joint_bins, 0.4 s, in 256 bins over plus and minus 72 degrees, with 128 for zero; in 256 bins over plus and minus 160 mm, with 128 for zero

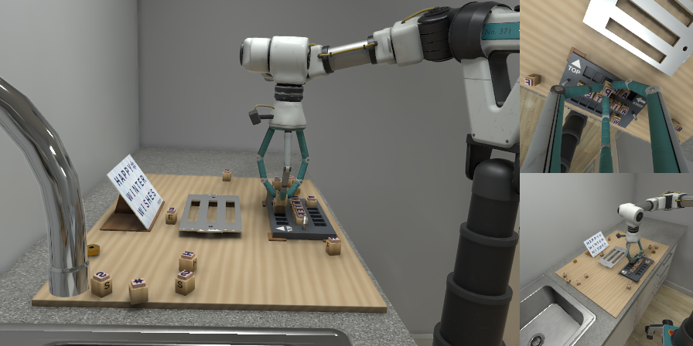R joints 66 53 -69 108 -104 96 -13, 451 -194 77, 0 0 -100, -41 -91 0, 20, tips 0 -13 197, 16 8 199, -15 7 199. Torso joints 461. Base. Camera 935 611 360, -45 -86 -25, -89 46 5

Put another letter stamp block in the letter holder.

127 128 127 128 127 127 127 7 128 127 128 128 128 128 129 129 128 128 128 128 128
